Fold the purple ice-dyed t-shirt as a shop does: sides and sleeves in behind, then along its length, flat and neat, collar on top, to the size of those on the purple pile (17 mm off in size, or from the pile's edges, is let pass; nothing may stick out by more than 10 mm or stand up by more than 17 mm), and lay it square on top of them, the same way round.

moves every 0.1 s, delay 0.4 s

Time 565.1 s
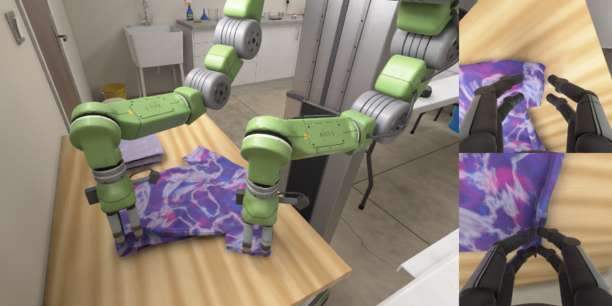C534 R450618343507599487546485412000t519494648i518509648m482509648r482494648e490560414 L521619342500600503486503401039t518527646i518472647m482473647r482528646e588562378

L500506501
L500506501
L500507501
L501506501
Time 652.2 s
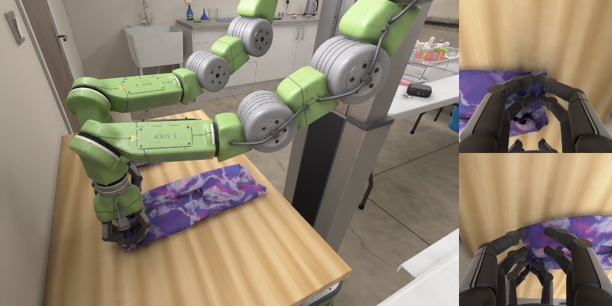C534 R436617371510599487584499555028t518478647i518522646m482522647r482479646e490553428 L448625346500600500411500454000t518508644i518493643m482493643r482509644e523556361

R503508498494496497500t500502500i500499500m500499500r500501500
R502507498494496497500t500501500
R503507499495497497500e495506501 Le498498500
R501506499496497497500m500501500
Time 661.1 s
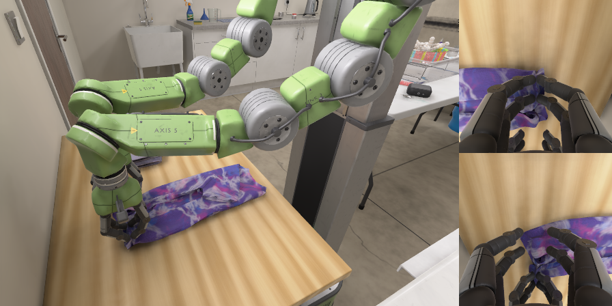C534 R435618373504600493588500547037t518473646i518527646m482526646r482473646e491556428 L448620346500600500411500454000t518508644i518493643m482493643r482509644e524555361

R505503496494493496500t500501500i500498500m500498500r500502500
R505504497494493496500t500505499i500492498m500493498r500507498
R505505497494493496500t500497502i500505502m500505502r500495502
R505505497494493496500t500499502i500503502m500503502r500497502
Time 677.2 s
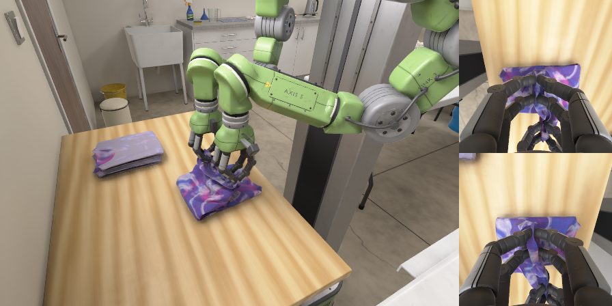C534 R490608404500600500589500546000t518491644i518506642m482509643r482492643e531568464 L509605380500600500411500454000t518508644i518493643m482493643r482509644e583555369

R506510503 L507512504
R505510503 L506512503
R505510503 L506512503
R504509502 L505511503
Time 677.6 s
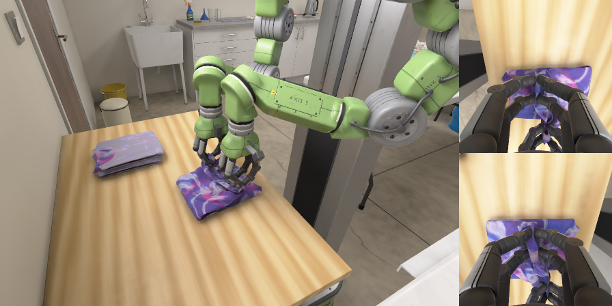C534 R493613406500600500589500546000t518491644i518506642m482509643r482492643e533570468 L512611381500600500411500454000t518508644i518493643m482493643r482509644e587556368

R504509502 L504510502
R504508502 L503509502
R503507502 L503508502
R502504501 L502505501
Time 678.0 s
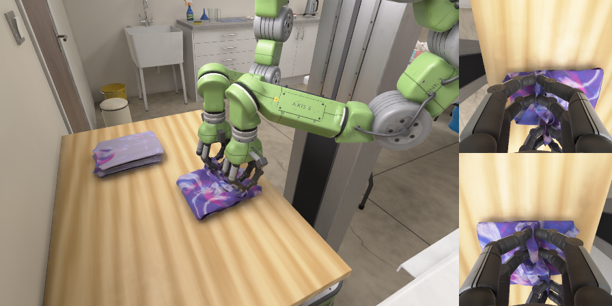C534 R495617407500600500589500546000t518491644i518506642m482509643r482492643e535571470 L515616383500600500411500454000t518508644i518493643m482493643r482509644e589558367

hold
hold
hold
hold
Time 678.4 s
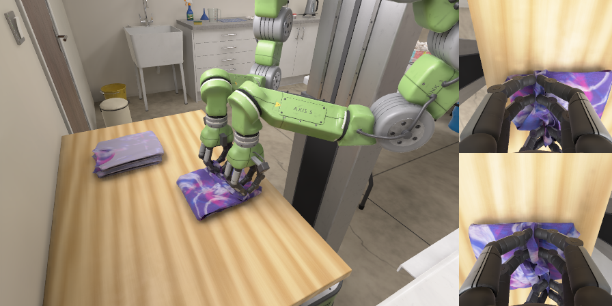C534 R496620407500600500589500546000t518491644i518506642m482509643r482492643e535571472 L516620383500600500411500454000t518508644i518493643m482493643r482509644e591559366

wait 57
Rt500519490i500475485m500472484r500528484 Lt500480489i500528483m500528483r500471483
Rt500511496i500487494m500484493r500517493 Lt500489495i500516493m500516493r500483492
Rt500499501i500503502m500500501r500500501 Lt500502501i500499501m500499501r500499501
Rt500494502i500510504m500507503r500493503 Lt500508502i500491503m500491503r500507503
Rt500493502i500512504m500508503r500492503 Lt500508502i500490503m500489503r500508503
Rt500493502m500508503r500491503 Lr500508502
Rt500497501i500504501m500503501r500496501 Li500496501m500496501r500503500
Rt501500500r500499500 Lt500501500i500499500
Rt500498500i500502500m500502499r500498499 L501500501t500503500i500497500m500498500r500503500
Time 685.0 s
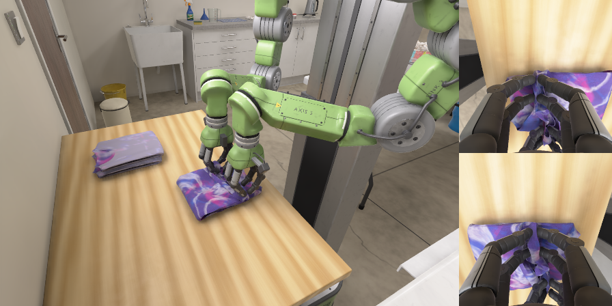C534 R496620407500600500589500546007t518488645i518510645m482512645r482489645e535571472 L516620383500600500411500454007t518512646i518490645m482490645r482511646e591559366

R502500501m500502500 L502500501t500502500r500503500
R503500502t500495500i500505500m500505500r500495500 L503500502t500504500i500495500m500495500r500505500
R504500502 L503500502t500504500r500504500
R503499502t500496500i500504500m500505500r500495500 L503499502t500504500i500496500m500496500r500504500
R503499502t500496500i500504500m500504500r500496500 L503499501t500504500i500496500m500496500r500504500
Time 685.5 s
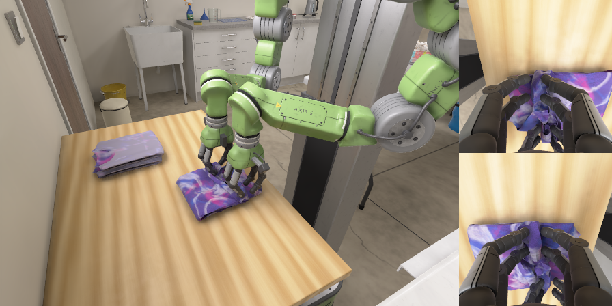C534 R496620407500600500589500546018t519483647i518517647m482517647r482483647e535571472 L516620383500600500411500454018t518517647i518483646m482483647r482516646e591559366

R503498502t500496500i500504500m500504500r500495500 L503498501t500504500i500496500m500496500r500504500
R503498501t500496500i500505500m500504500r500496500 L503498502t500504500i500495500m500495500r500505500
R502497501t500497500i500503500r500497500 L503497502i500497500e502502498
R501497501 L502497501e501504499
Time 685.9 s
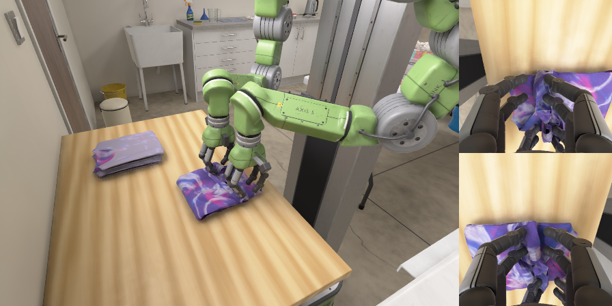C534 R498620408500600500589500546027t518478647i518522647m482522647r482479647e536571473 L517620384500600500411500454027t518522647i518479646m482479647r482521646e592558366

R501497500 L500497500e500503500
Le499501500
R500499500 L500499500
hold
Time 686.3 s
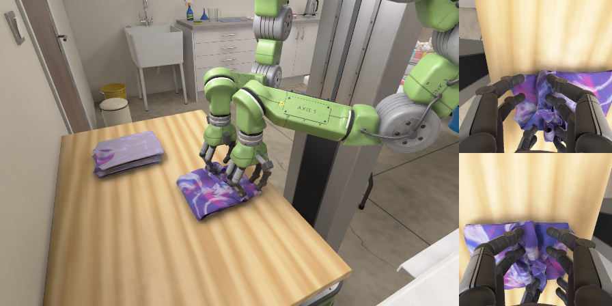C534 R498619409500600500589500546036t518474647i518526647m482526647r482474646e536571474 L518619385500600500411500454037t518526647i518474647m482474647r482526646e593558365

hold
hold
hold
hold
R500500500
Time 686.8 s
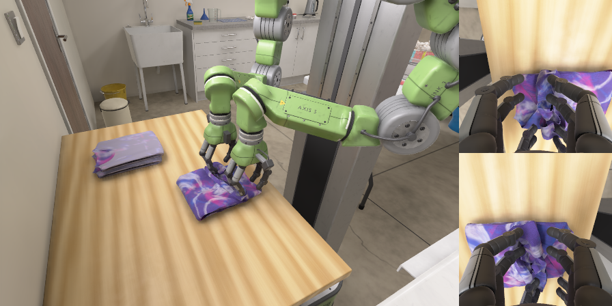C534 R499619408500600500589500546037t518473647i518527647m482527647r482473646e536571474 L518618385500600500411500454037t518527647i518473647m482473647r482527646e593559365

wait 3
R500495500e500493500 L500495500e500496500
R500487500e500485500 L500487500e500488500
R500480500e500480500 L500480500e500481500
R500478500e500480500 L501478501e500480500
R500481500e500481500 L501481501e500481499
R500488500e500486501 L500488500e500487500
hold
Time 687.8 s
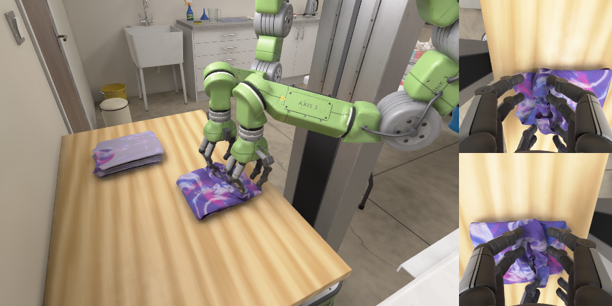C534 R498615408500600500589500546037t518473647i518527647m482527647r482473646e536568474 L518615384500600500411500454037t518527647i518473647m482473647r482527647e592557365

hold
hold
hold
L499500500
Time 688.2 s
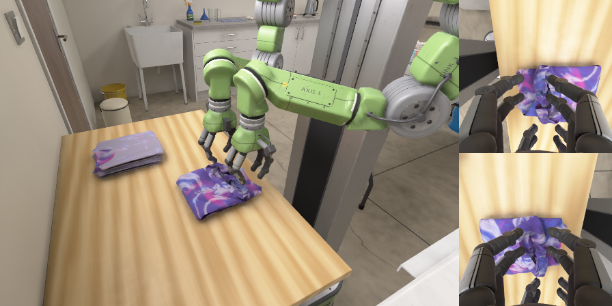C534 R498609408500600500589500545037t518473647i518527647m482527647r482473646e536561474 L518608385500600500411500454037t518527647i518473647m482473647r482527647e593549365

R494499497 L493500497
R487499494501499499500 L485499493500500499500
R482500491 L478499489
R479501490501499498500 L475500488501500498500
R478501489501500498500 L474501487501499498500
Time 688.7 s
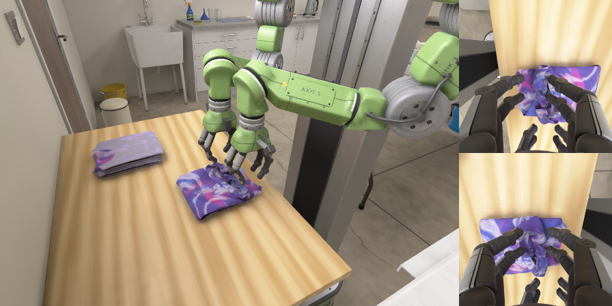C534 R498609408500600500589500546037t518473647i518527647m482527647r482473646e536561474 L518608384500600500411500454037t518527647i518473647m482473647r482527647e592549365

R477501489501499498500 L473501487501499498500
R478502489501499498500 L474502487501499498500
R478503490501499498500 L475503487501499498500
R480504490501499498500 L476504489501499498500
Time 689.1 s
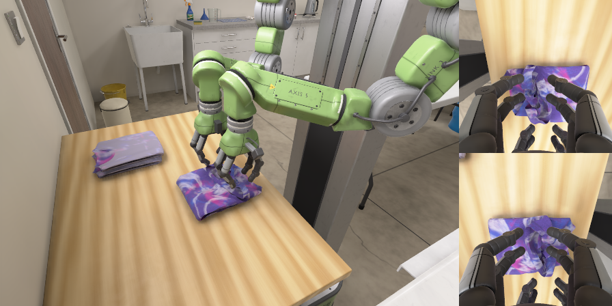C534 R492609405502600501588498547037t518473647i518527647m482527647r482473646e533561467 L510609381502600501411502454037t518527647i518473647m482473647r482527647e585551369

R481505491501499498500 L478505490501499498500
R483506491501499498500 L481506490501499498500
R485507493501500498500 L483507491501499498500
R488507494501500498500 L486507493
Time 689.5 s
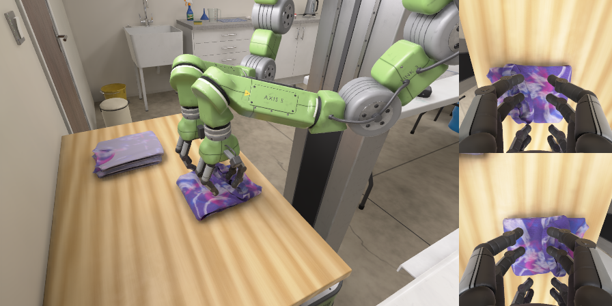C534 R482610400505600503588494548037t518473647i518527647m482527647r482473646e526561458 L499610375506600503412506453037t518527647i518473647m482473647r482527647e573552371

R490507495501499498500 L488507494501499499500
R492507496501499499500 L491508495501499498500
R494508497501499499500 L493508497
R495507497 L495507498500500499500
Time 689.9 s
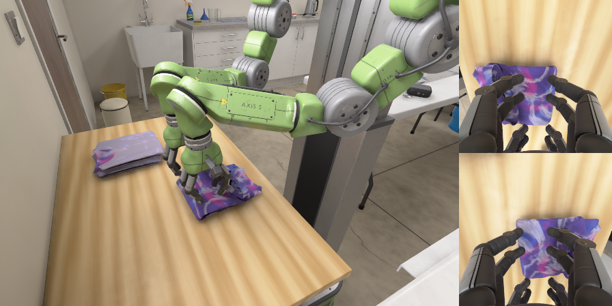C534 R475613396509599505587490548037t518473647i518527647m482527647r482473646e520561451 L491612370509599505413511452037t518527647i518473647m482473647r482527647e562553370

R497506498500500499500 L497506498500500499500
R499504499 L498503499
R500501500
hold
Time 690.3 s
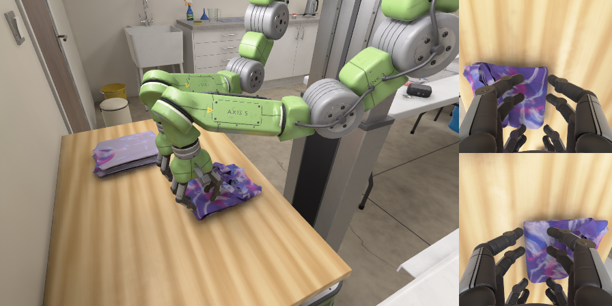C534 R471616394512599507586486549037t518473647i518527647m482527647r482473646e516561447 L486616368512599507414514451037t518527647i518473647m482473647r482527647e556553370

hold
L501499500
hold
R500500500 L501500500
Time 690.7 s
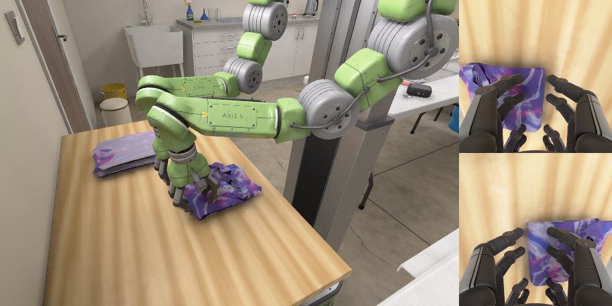C534 R470618394513599507586485549037t518473647i518527647m482527647r482473646e515561446 L485618368513599507414515451037t518527647i518473647m482473647r482527647e554553369

R500502500 L500502500
R500504500 L500504500
R500506500 L499506500
R500507500 L500507500
R500507500 L500507500
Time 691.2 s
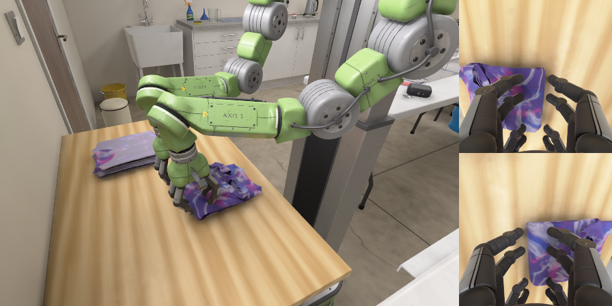C534 R470618394513599507586486549037t518473647i518527647m482527647r482473646e515561446 L485618368513599507414514451037t518527647i518473647m482473647r482527647e554553369

R500507500 L499506500
R500508500 L499506500
R500507500 L499507500
R500507500 L499507500
